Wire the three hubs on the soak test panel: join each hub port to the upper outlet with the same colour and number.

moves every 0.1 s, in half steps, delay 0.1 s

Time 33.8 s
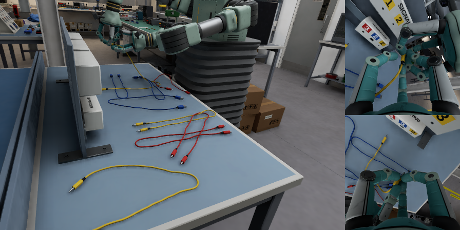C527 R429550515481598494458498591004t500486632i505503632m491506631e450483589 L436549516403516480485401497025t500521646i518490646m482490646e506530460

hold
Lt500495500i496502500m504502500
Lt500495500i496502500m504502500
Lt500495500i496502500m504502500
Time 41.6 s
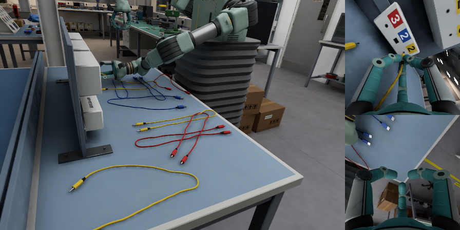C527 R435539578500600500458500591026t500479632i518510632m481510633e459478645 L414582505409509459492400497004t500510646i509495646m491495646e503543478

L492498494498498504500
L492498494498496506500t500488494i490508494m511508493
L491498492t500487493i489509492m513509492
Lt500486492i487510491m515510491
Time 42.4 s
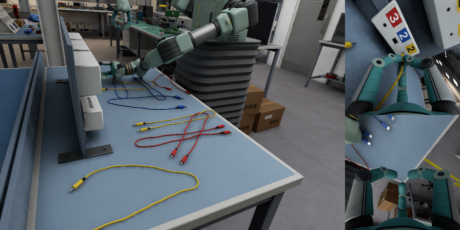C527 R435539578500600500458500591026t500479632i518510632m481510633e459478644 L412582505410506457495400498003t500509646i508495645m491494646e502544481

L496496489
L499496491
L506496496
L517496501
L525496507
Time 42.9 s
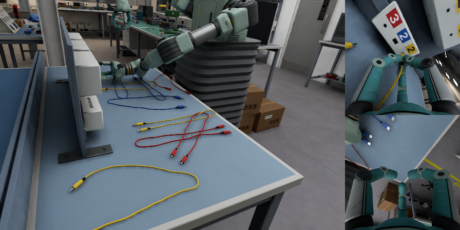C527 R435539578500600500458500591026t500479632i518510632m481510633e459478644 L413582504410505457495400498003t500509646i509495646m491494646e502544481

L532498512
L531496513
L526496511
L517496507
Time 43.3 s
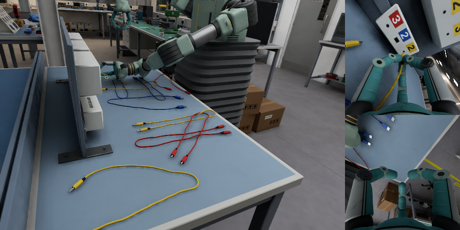C527 R435539578500600500458500591026t500479632i518510632m481510633e459478645 L416582506410506457495400498004t500509646i509495646m491494646e504546479

hold
L504498500
hold
hold
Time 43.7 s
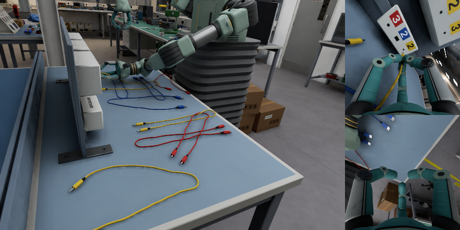C527 R435539578500600500458500591026t500479632i518510632m481510633e459478645 L418582507410505457495400498004t500509646i509495646m491494646e504547479

hold
L498498499
L493498497501502498500
L491498496
L492496494501502498500i485510490m515512490
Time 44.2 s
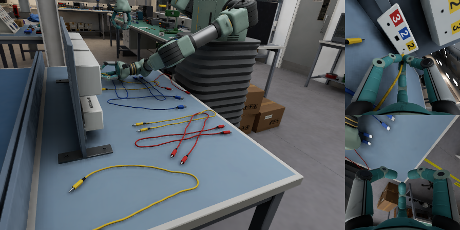C527 R435539578500600500458500591026t500479632i518510632m481510633e459478645 L417582507410506457495400498004t500509646i509495646m491494646e504547479

L493498495501502498500
L492496494
L488496493
L484496491
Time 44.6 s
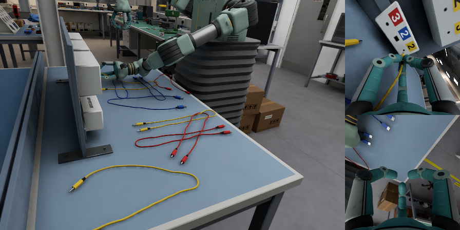C527 R435539578500600500458500591026t500479632i518510632m481510633e459478645 L415582506409507458493400498004t500509646i508495646m491495646e504545479

L484496491
L486496492
L489496491501500498500e491484505
L492494492502502496500
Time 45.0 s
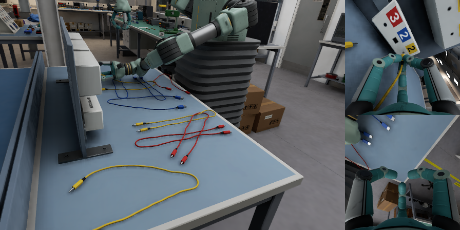C527 R435539578500600500458500591026t500479632i518510632m481510633e459478645 L412582505409507458493400498004t500509646i508495646m491495646e503544480

L495494491502504496500
L496494489502504496500
hold
L497496492
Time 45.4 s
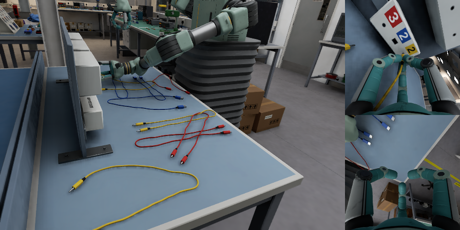C527 R435539578500600500459500591026t500479632i518510632m481510633e459478645 L411582504409509460491400497003t500509646i508495646m491495646e502541479

R503498499
hold
L500496496
hold
L494496493
L491496492
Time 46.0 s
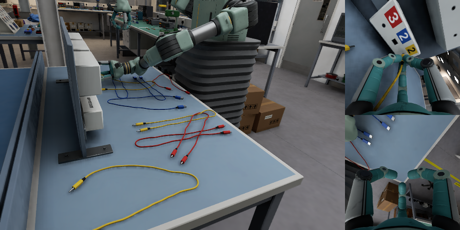C527 R435539578500600500458500591026t500479632i518510632m481510633e459478645 L411582504409510460491400497003t500509646i508495646m491495646e502541478

L484494487m516511490
L481494483
L479494482
L480496485
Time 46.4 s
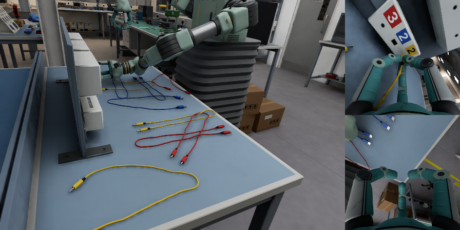C527 R436539578500600500458500591026t500479632i518510632m481510633e459478644 L410582503409510461490401497003t500509646i508495646m491495646e501540479

Lt500487493i484509489m517510489
hold
hold
L493496491
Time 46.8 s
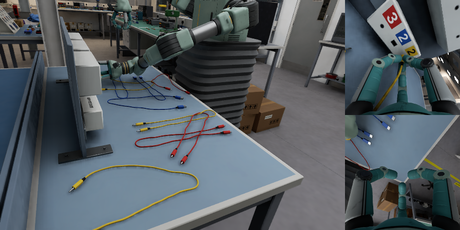C527 R436539578500600500458500591026t500479632i518510632m481510633e459478644 L409582503409510461490401497003t500509646i508494645m491494645e501540479

L500496496
L505498498
L506498501
L506498501
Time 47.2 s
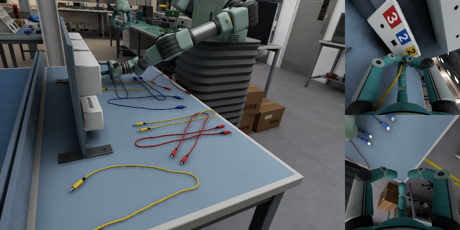C527 R435539578500600500458500591026t500479632i518510632m481510633e458478644 L409582503409510460491400497003t500509646i508494645m491494645e501540479

hold
hold
hold
Lt500491495i489507494m512507493
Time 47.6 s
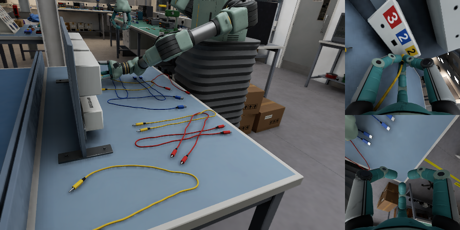C527 R435539578500600500458500591026t500479632i518510632m481510633e459478645 L410582503409510460491400497004t500509646i508495645m491494646e501541479

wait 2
Lt500490495
Lt500492496i491505495m509505495
Lt500497499i497502499m503502499
Lt500501500i501500500m499500500
Lt500502500i502499500m498499500
Lt500503499i503498499m497498499
Lt500504499i503498499m497498499
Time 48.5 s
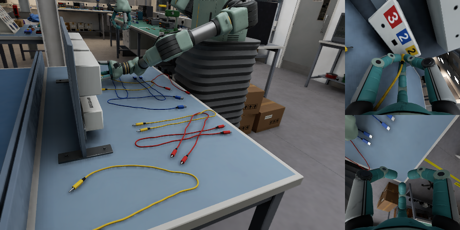C527 R435539578500600500458500591026t500479632i518510632m481510633e459478645 L410582503409510460491400497008t500512647i510494646m489494646e502541479

Lt500508500i507496500m494496500
hold
Lm496498501
hold
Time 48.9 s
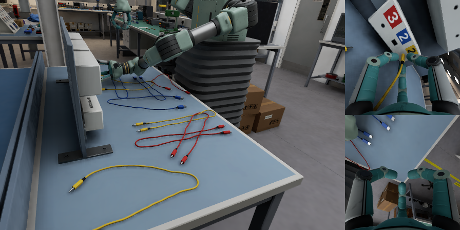C527 R435539578500600500458500591026t500479632i518510632m481510633e459478645 L410582503409510460491400497022t500520646i516490646m483490646e502541479

L504496500t500501500
L508496501
L512496503
L517498505
L525496508
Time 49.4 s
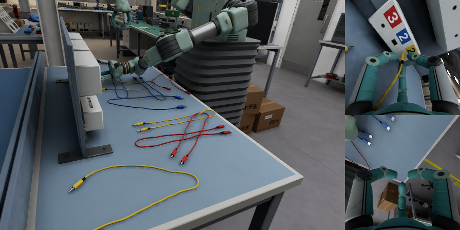C527 R435539578500600500458500591026t500479632i518510632m481510633e459478645 L410582504409510460491400497025t500521646i518490646m483490646e502541478

L544488519e507506490
R504498495 L563474525
R509502480500492500500 L579446530500502500500
R515508456501484503500 L582418522500504500500
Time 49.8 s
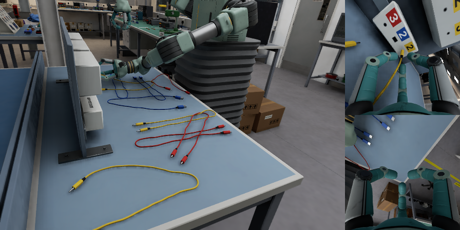C527 R435539578500600500458500591026t500479632i518510632m481510633e459478645 L417580507409510460491401497025t500521646i518490646m482490646e503543476

R524518423501470503500 L582406492502506501500
R531526393503460503500 L579412453500506500500e532464409
R537532374503450503500 L572428413500506500500
R537532368503448503500 L566438391499506502500
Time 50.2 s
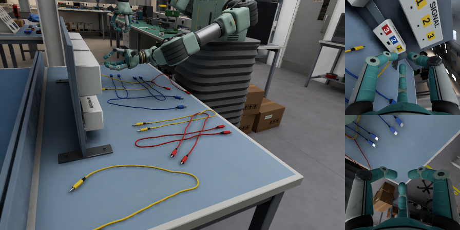C527 R438542567499600501445499584026t500479632i518510632m481510633e455478635 L431566507408511463490401496025t500521646i518490646m482490646e508541465

R536534370503448503500 L564448382
R536532370503448503500 L563450383499504502500e575430386
R538532371503448503500 L562450385500504500500e581418393
R538532371501448503500 L561450383500506500500
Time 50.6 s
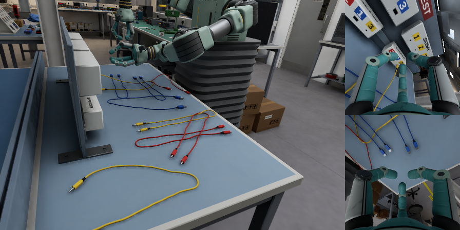C527 R444548544496600503422496562026t500479632i518510632m481510633e450478612 L442557488406510466490401497025t500521646i518490646m482490646e519531444

R537534372503448503500 L561450383
R533534373503448503500 L561450385500506500500
R521542376505450504500 L557454394e616420428
R502552383503454503500 L552458405500504500500e611430443
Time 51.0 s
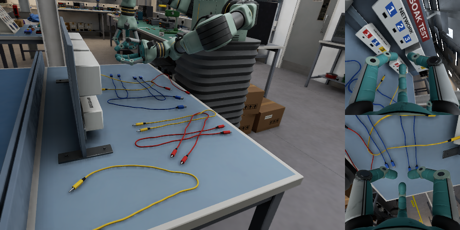C527 R450555521494600503406493534026t500479632i518510632m481510633e450481588 L452548467405510469490401497025t500521646i518490646m482490646e538517427

R470566402501468503500 L538468432500504500500e585450465
R438576426 L525478456e559472480
R414582446 L512488483e527488492
R407582458 Le508492497
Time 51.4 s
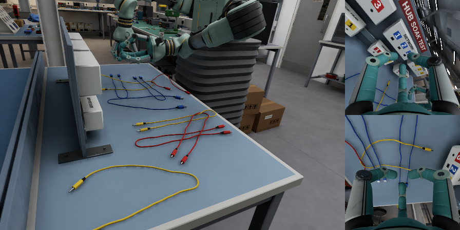C527 R447566502492600504401491513026t500479632i518510632m481510633e455489568 L460543452405510472490401497025t500521646i518490646m482490646e555507419

R415574465
R429562472 L501496503
R450542480
R467526490 L504496502
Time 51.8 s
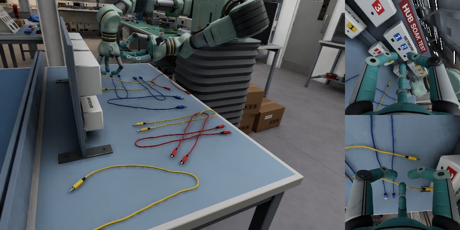C527 R432579494492600504401492513026t500479632i518510632m481510633e459503557 L460542452405511472490401497025t500521646i518490646m482490646e556506419

hold
hold
R499498506500500500500
hold
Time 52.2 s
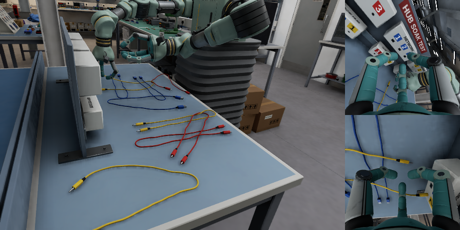C527 R428583492492600503401491513026t500479632i518510632m481510633e462508553 L461542451405510472490401497025t500521646i518490646m482490646e556506419

hold
hold
hold
hold
L500496504
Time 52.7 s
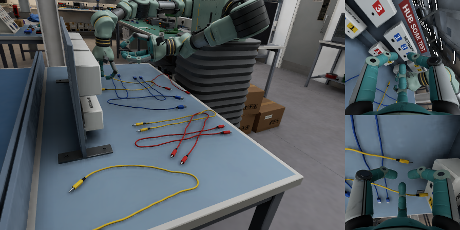C527 R427583492492600504401492513026t500479632i518510632m481510633e462508553 L461542452405511472490401497025t500521646i518490646m482490646e556506419

R502496510 L499496506
hold
hold
R504498506
hold
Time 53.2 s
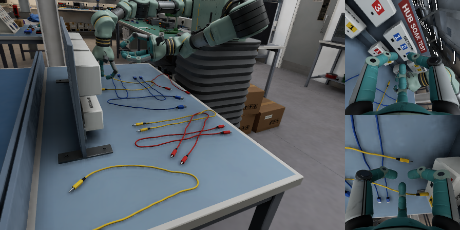C527 R427583493492600504401492513026t500479632i518510632m481510633e461507554 L460542452405511472490401497025t500521646i518490646m482490646e556506419

hold
R503504499498498499500
R503514493
R499532478494494499500
